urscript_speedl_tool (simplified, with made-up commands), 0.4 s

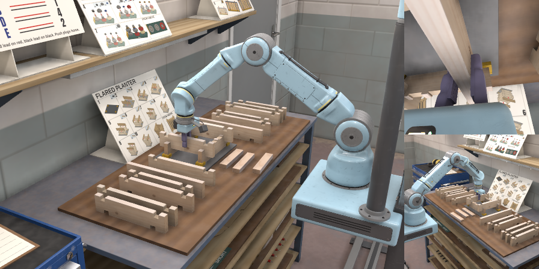R -63 710 1603, 0 100 0, -48 0 -88, 16. Base. Camera 795, 0 39 92, 100 0 0

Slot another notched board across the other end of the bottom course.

speedl(in_tool([0.000, 0.000, 0.001, -0.01, -0.02, 0.00]), a=5)
rq_move(158)
set_base([0.000, 0.000, 0.000])
